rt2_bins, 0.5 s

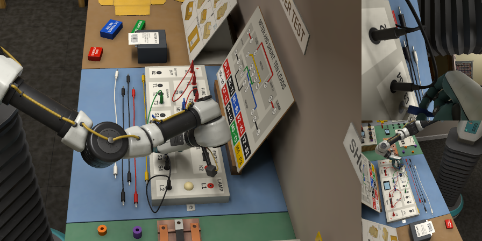R 338 -470 61, 44 48 -76, -69 72 5, 0, tips 17 35 106, 18 56 109, 6 45 63, -10 44 56, -22 42 51. Base. Camera -517 -976 1131, 64 34 -69, 50 -87 3

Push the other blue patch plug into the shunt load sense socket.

0 125 125 127 135 125 130 255 127 129 127 128 127 127 128 128 128 128 128 128 128 128 128 128 128 128
